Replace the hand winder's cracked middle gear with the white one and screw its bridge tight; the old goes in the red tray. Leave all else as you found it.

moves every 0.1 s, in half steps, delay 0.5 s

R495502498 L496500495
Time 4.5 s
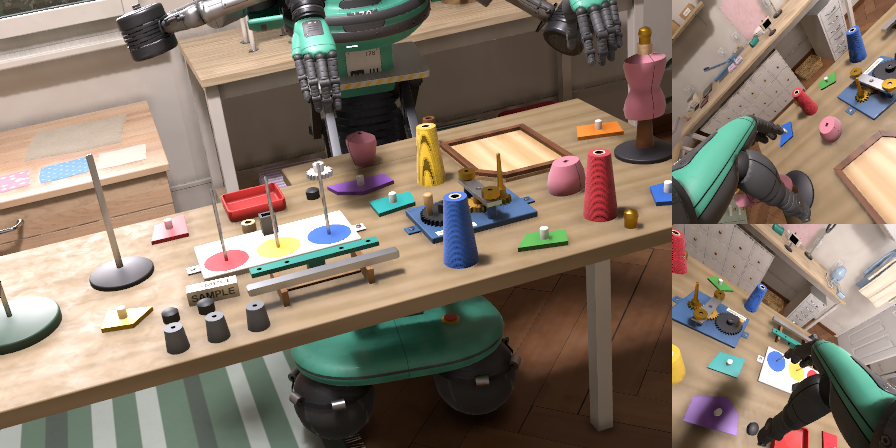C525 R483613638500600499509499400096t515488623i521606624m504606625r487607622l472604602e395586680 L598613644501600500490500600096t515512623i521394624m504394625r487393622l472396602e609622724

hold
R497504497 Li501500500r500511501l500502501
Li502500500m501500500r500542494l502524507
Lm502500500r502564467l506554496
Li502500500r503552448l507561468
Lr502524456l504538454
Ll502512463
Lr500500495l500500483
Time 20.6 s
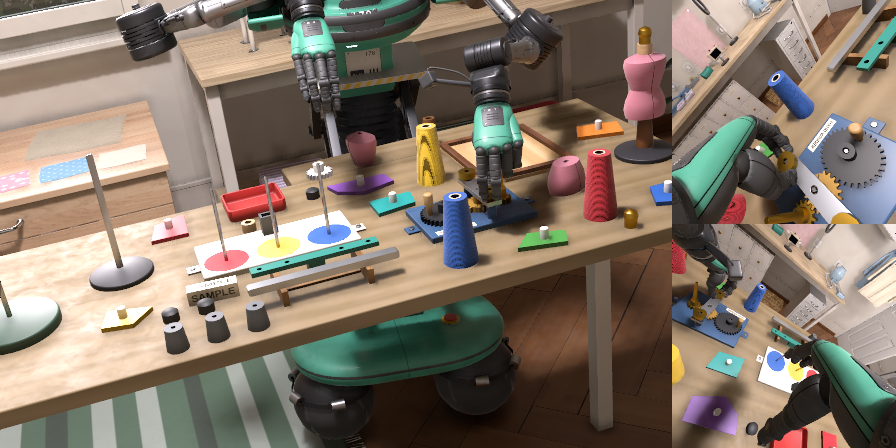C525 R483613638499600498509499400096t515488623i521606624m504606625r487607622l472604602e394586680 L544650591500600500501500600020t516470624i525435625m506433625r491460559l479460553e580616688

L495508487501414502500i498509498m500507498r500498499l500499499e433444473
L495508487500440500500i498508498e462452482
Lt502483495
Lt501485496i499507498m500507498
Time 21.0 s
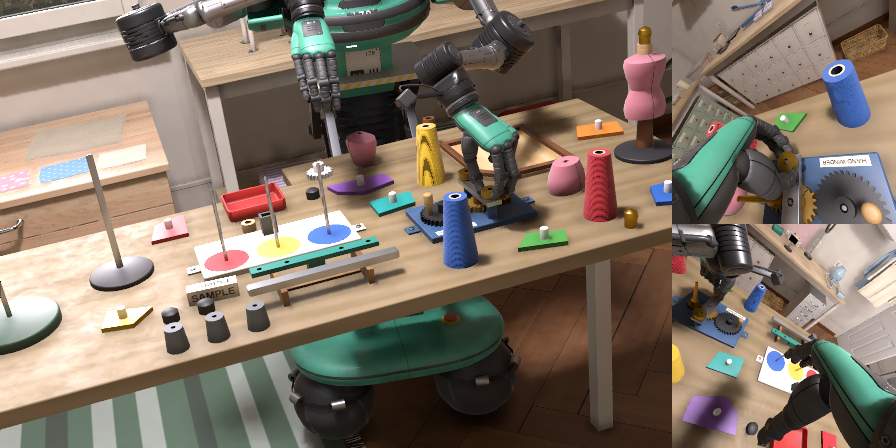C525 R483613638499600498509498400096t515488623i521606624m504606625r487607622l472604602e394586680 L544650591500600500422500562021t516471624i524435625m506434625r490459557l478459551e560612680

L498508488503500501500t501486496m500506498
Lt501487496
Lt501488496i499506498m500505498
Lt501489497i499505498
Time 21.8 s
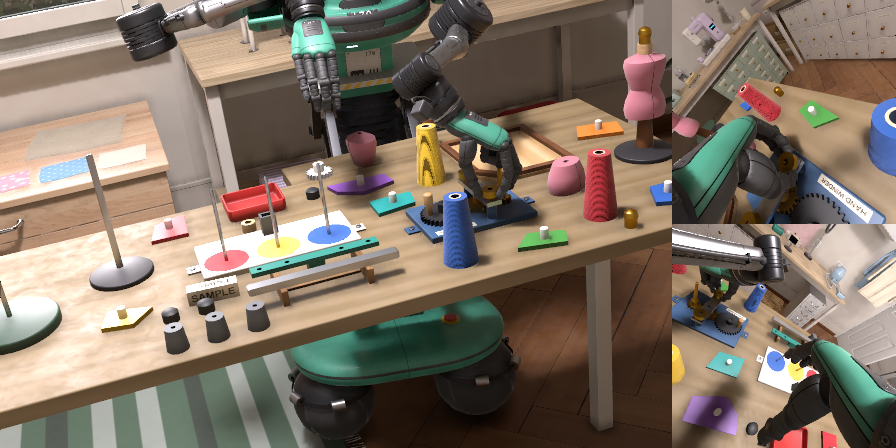C525 R483613638499600498509498400096t515488623i521606624m504606625r487607622l472604602e395586680 L544650591500600499403500523021t515471624i524435625m507434625r490457556l478458551e544600675

L501506497500592500500t499502500i500498500m500497500
L500504500500604500500t499503500i500496500m500496500
L499502498500610500500t499503499m500498500e630534553
L497502497500612500500
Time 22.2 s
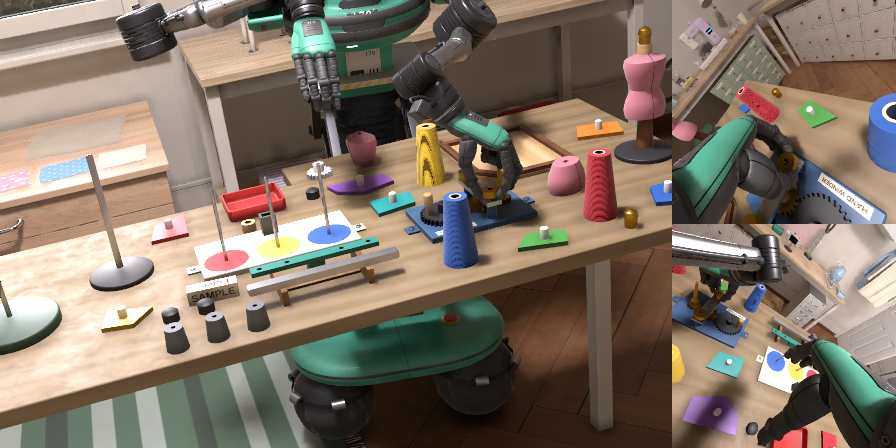C525 R483613638499600498509498400096t515488623i521606624m504606625r487607622l472604602e394586680 L544650591500600499404500530024t515472625i524434626m507433625r490457556l478458551e546602676

L497502497498612501500t500502500i500499500r500501502l500501501
L498502494499612503500t500501500r500503503l501503503
L500500494499610503500r500502506l501502505
L499500492499604503500e536476506
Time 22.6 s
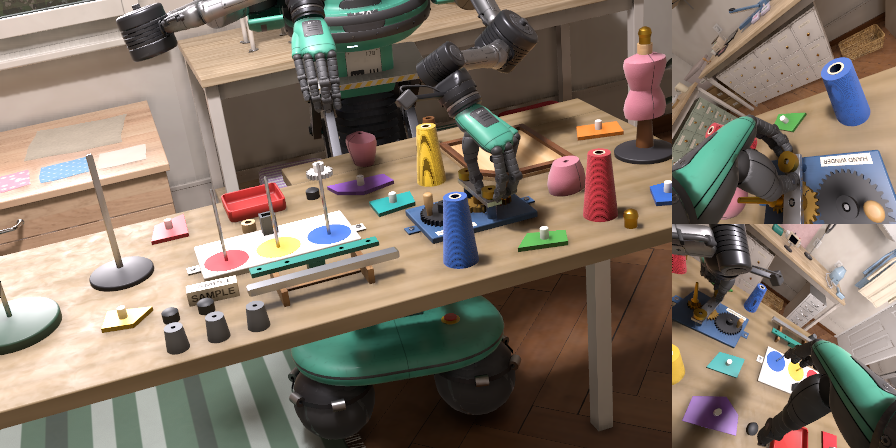C525 R483613638499600498509498400096t515488623i521606624m504606625r487607622l472604602e394586680 L545650591501600501445500583030t515475625i524431625m507430625r490457556l478458551e566614682

L499500492499600503500r500500504l500500503e514470491
L498500490499594503500l500500503e490466478
L498502488499588503500r500500502l500500502
L498502488499562503500r500500502
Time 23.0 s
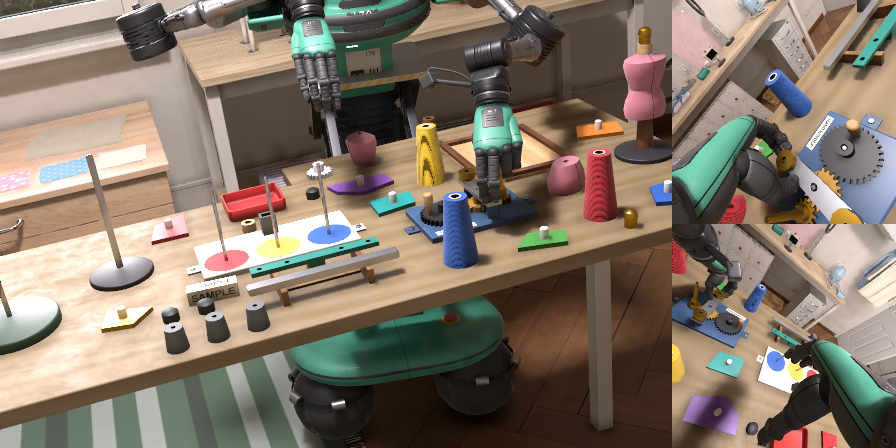C525 R483613638499600498509498400096t515488623i521606624m504606625r487607622l472604602e394586680 L544651592501600501523498597033t515478624i524429625m507429625r490459558l478460553e581615687

L497502491498528501500r500500502l501500501
hold
L502506493500500500500r500500501l500500501
L501506491i500501500m500501500r500500501l500500501
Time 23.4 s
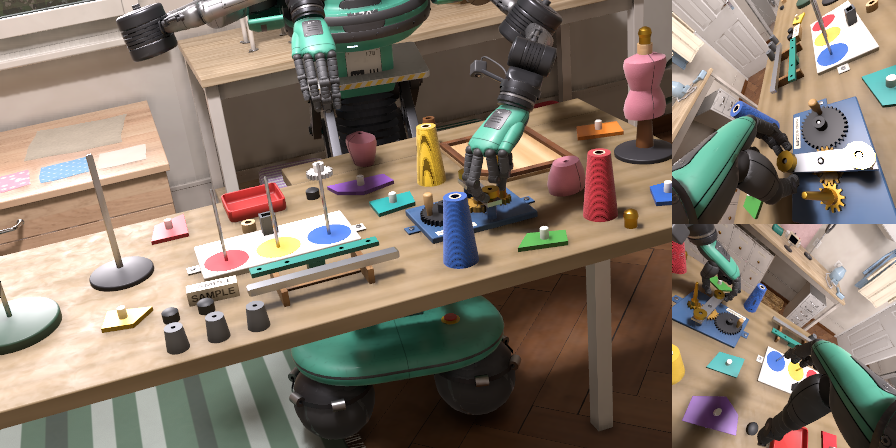C525 R483613638499600498509498400096t515488623i521606624m504606625r487607622l472604602e394586680 L545650591501600501582499558033t515478624i524429625m507429625r490459563l478461557e579607682

Lt500496500i500505500m500505500
L498504490500498500500
L499504492500496500500t500496500i500505500m500505500
L500506494500496500500t500497500
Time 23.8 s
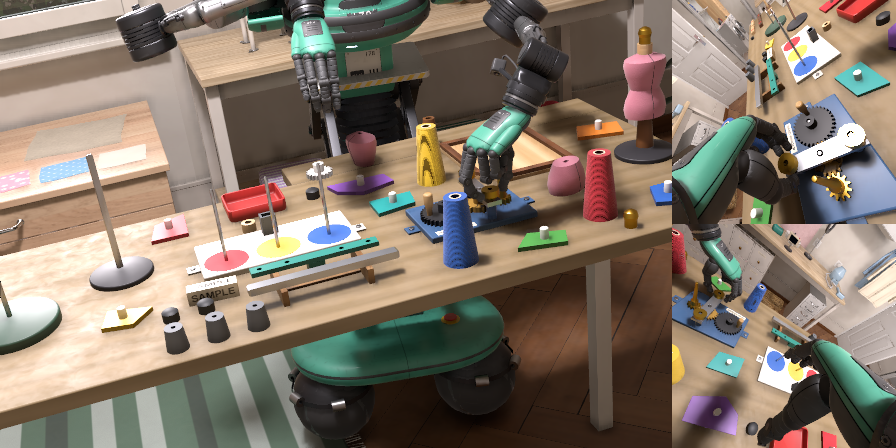C525 R483613638499600498509498400096t515488623i521606624m504606625r487607622l472604602e395586680 L545650591500600500592500540033t515478624i524429625m507429625r490460565l479461558e571601677

L500506494500494500500t501500500i500501500m499501500
L500504494502490499500t501488497i499506498m499507497r500500499l500500499
L501504496502464499500t502477493i498512496m499512495r500500497l500500497
L501506496502430499500t503472489i498515495m499515493l501500497
